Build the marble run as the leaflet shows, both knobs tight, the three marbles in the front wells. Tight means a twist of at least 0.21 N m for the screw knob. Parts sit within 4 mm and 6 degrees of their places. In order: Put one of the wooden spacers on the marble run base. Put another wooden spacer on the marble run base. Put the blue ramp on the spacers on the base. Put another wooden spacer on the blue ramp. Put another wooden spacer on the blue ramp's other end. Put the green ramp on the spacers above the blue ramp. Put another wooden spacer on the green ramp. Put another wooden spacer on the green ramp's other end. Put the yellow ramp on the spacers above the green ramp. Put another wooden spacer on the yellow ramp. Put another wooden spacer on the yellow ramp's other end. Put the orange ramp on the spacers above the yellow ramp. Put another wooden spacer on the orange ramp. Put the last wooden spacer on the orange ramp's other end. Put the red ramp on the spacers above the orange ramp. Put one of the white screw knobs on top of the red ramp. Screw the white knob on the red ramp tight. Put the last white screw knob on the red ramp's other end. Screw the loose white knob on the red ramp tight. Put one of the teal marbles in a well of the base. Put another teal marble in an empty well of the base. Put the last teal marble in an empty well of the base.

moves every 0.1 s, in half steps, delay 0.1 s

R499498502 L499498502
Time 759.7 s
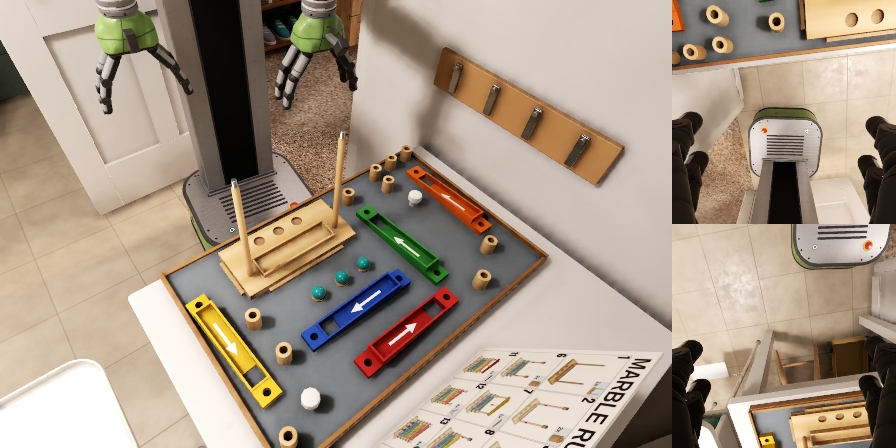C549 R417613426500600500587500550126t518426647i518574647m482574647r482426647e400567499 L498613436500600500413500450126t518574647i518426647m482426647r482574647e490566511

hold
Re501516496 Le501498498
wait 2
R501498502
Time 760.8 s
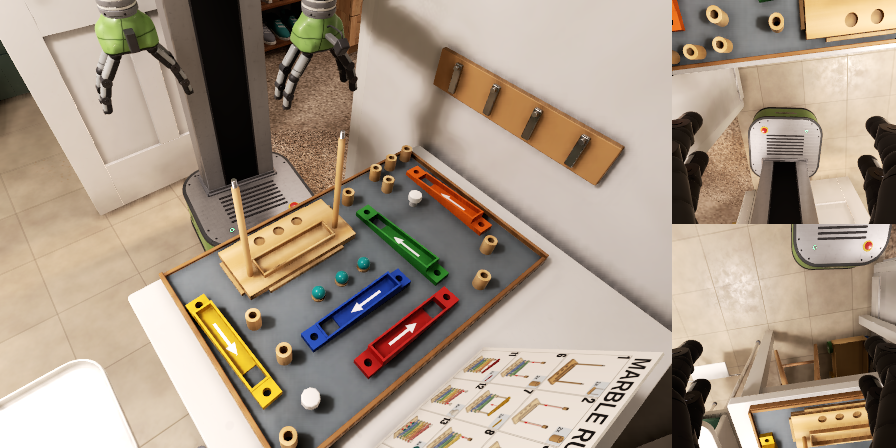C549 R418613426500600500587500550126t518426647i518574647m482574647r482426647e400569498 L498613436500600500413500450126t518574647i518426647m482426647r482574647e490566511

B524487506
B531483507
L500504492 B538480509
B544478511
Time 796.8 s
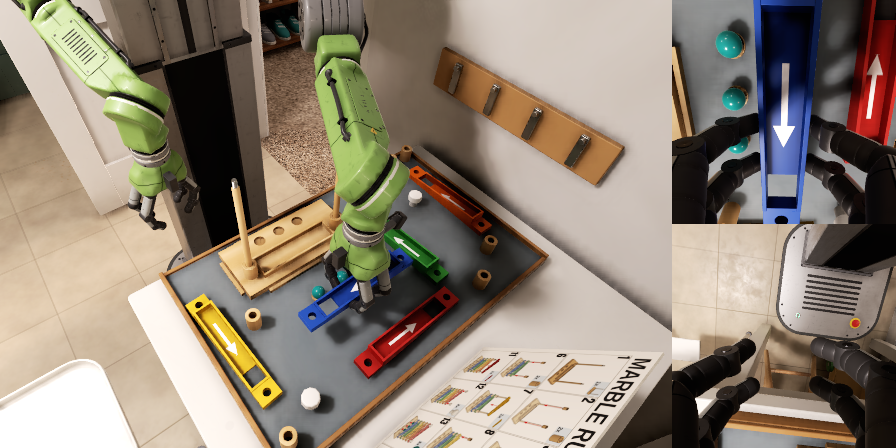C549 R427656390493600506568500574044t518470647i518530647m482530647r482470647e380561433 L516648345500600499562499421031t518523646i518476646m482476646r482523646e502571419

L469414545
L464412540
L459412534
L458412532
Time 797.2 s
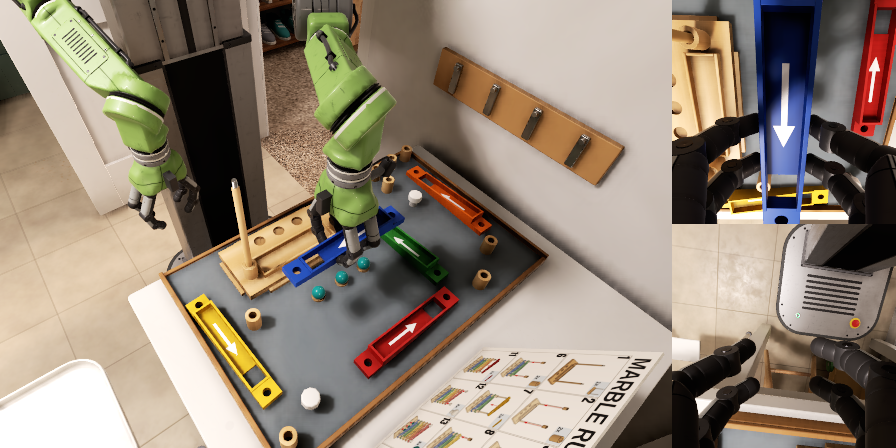C549 R427656390493600506568500574044t518470647i518530647m482530647r482470647e380561433 L509629354500600499562499421031t518523646i518476646m482476646r482523646e499572430

L458412532
L457412534
L459412536
L459414536
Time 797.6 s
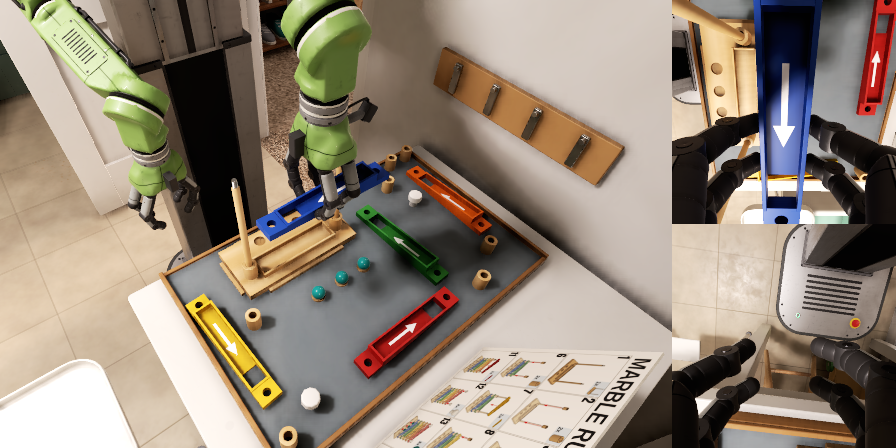C549 R427656390493600506568500574044t518470647i518530647m482530647r482470647e380561433 L500610361500600499562499421031t518523646i518476646m482476646r482523646e496567436

L454428539
Re500502500 L451446542502498501500e491450533
L456476538
L467502530
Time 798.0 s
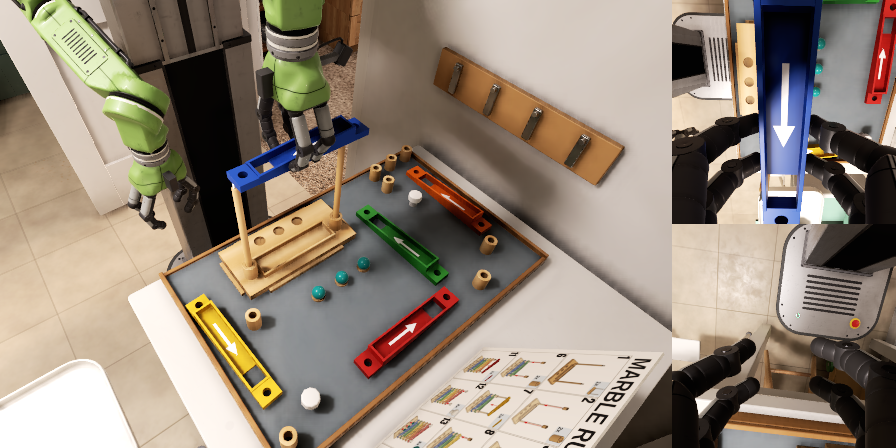C549 R427655390493600506568500574044t518470647i518530647m482530647r482470647e380561433 L490595369501600498562498422031t518523646i518476646m482476646r482523646e494558442

L483510518
hold
hold
L502500501502500501500
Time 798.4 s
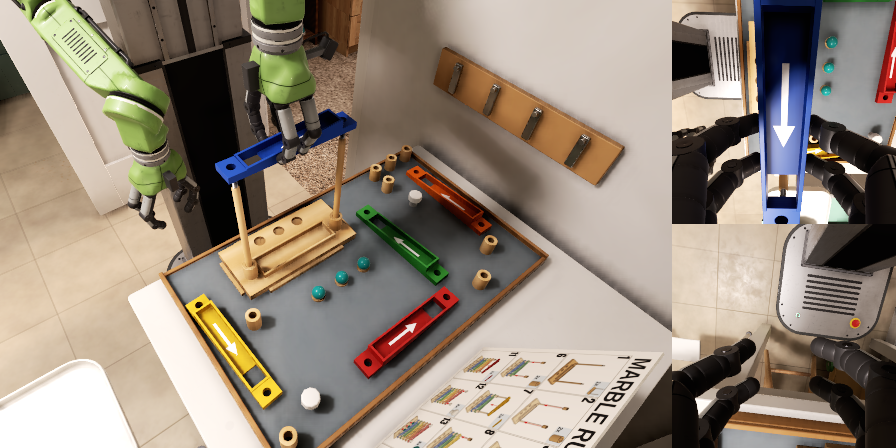C549 R427656390493600506568500574044t518470647i518530647m482530647r482470647e380561433 L487597373500600499562499422031t518523646i518476646m482476646r482523646e493557446

hold
hold
L500500500
L501502498501500498500
L501506498
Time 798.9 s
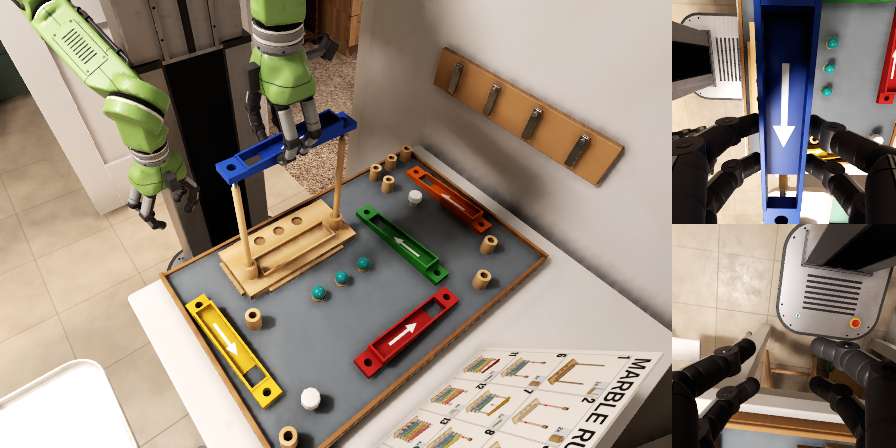C549 R427656390493600506568500574044t518470647i518530647m482530647r482470647e380561433 L487597372500600500562500422031t518523646i518476646m482476646r482523646e493557446

L501508498
L502510501
L502510501
L500510500
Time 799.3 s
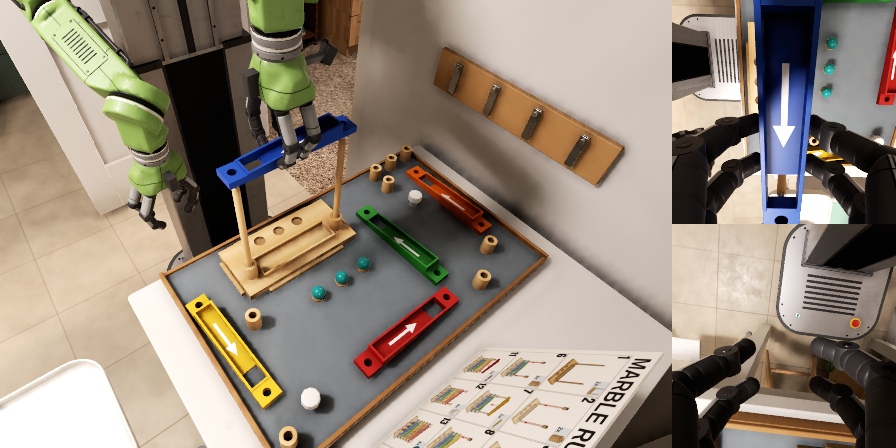C549 R427656390493600506568500574044t518470647i518530647m482530647r482470647e380561433 L487599372501600500562500422031t518523646i518476646m482476646r482523646e493557445

L500510500
hold
hold
hold
